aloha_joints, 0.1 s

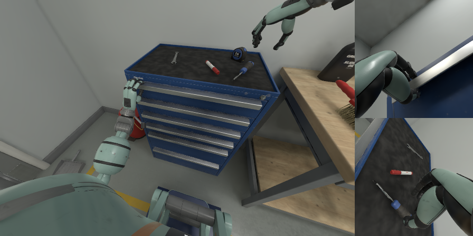R joints 132 27 -126 71 -44 48 131, 684 -145 263, 37 -15 -92, 35 94 -1, 48, tips 15 16 124, 20 79 125, 3 78 125, -12 79 121. L joints -2 14 11 108 3 23 15, 566 339 81, 100 0 4, 4 1 -100, 10, tips 15 -36 123, 22 -61 124, 4 -61 123, -13 -61 121. Torso joints 289. Camera 125 23 396, 65 20 -73, 29 -96 0
[-0.040, 0.243, 0.184, 1.881, 0.045, 0.410, 0.255, 0.10, 0.015, -0.036, 0.123, 0.022, -0.061, 0.124, 0.004, -0.061, 0.123, -0.013, -0.061, 0.121, 2.296, 0.476, -2.205, 1.244, -0.766, 0.834, 2.295, 0.50, 0.015, 0.016, 0.124, 0.020, 0.079, 0.125, 0.003, 0.078, 0.125, -0.012, 0.079, 0.121, 0.289]

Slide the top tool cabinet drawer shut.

[-0.044, 0.248, 0.183, 1.894, 0.047, 0.382, 0.259, 0.00, 0.019, -0.070, 0.106, 0.020, -0.037, 0.113, 0.004, -0.051, 0.120, -0.012, -0.055, 0.119, 2.296, 0.477, -2.205, 1.245, -0.766, 0.834, 2.295, 0.50, 0.015, 0.015, 0.125, 0.020, 0.079, 0.125, 0.003, 0.079, 0.125, -0.012, 0.079, 0.121, 0.289]
